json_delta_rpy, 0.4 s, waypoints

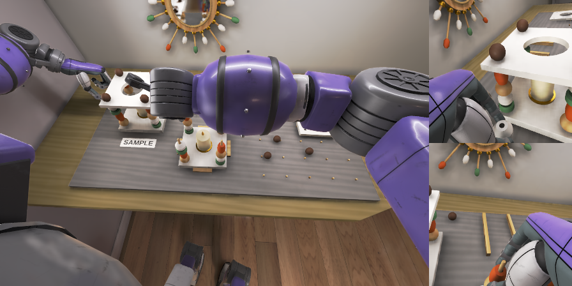R 422 211 117, 2 31 -95, 98 -17 -3, 12, tips 15 27 124, 15 64 126, 7 45 63, -10 43 56. L 431 513 75, -21 -35 -91, -87 50 0, 10, tips 15 -29 124, 16 -65 125, 7 -44 69, -10 -40 61. Base. Head 20 59. Camera 145 23 492, 48 18 -86, 34 -94 0

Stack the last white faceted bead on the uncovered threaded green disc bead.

{"right": {"position": {"x": 4.1, "y": -23.0, "z": 40.9}, "rotation": {"roll": -0.8, "pitch": 0.7, "yaw": -2.6}, "grip": 0.34, "thumb": {"thumb_x": -0.1, "thumb_y": -14.7, "thumb_z": 0.0}, "index": {"index_x": -0.2, "index_y": 16.0, "index_z": 0.0}, "middle": {"middle_x": 0.0, "middle_y": -3.0, "middle_z": 6.3}, "ring": {"ring_x": 0.0, "ring_y": -1.0, "ring_z": 5.0}}, "left": {"position": {"x": 0.6, "y": -9.1, "z": 94.1}, "rotation": {"roll": -0.2, "pitch": -0.1, "yaw": 0.0}, "grip": 0.00, "thumb": {"thumb_x": 1.0, "thumb_y": -12.2, "thumb_z": -3.6}, "index": {"index_x": 1.6, "index_y": 13.0, "index_z": -3.4}, "middle": {"middle_x": 0.0, "middle_y": 0.0, "middle_z": -4.8}, "ring": {"ring_x": 0.0, "ring_y": -1.0, "ring_z": -3.7}}, "base": {"forward": -0.1, "left": -0.1, "turn_left": 0.0}, "head": {"pan": 0.0, "tilt": -0.1}}
